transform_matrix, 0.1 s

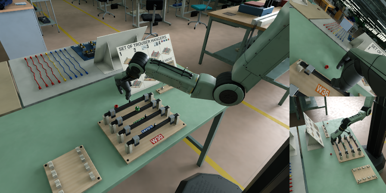R 662 85 136, -2 -4 -100, 95 -31 -1, 22, tips 19 27 148, 20 85 150, 8 52 88, -14 49 78. Base. Camera 177 621 709, 43 -64 -63, -82 -57 2
matrix: 0.312 0.950 -0.022 0.662 0.949 -0.312 -0.041 0.085 -0.046 -0.008 -0.999 0.136; gripper: 0.022; thumb: 0.019 0.027 0.148; index: 0.020 0.085 0.150; middle: 0.008 0.052 0.088; ring: -0.014 0.049 0.078
base: 0.000 0.000 0.000

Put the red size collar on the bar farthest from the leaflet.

matrix: 0.312 0.950 0.000 0.698 0.950 -0.312 -0.014 0.082 -0.013 0.005 -1.000 0.105; thumb: 0.020 0.027 0.148; middle: 0.008 0.052 0.089; ring: -0.014 0.049 0.079
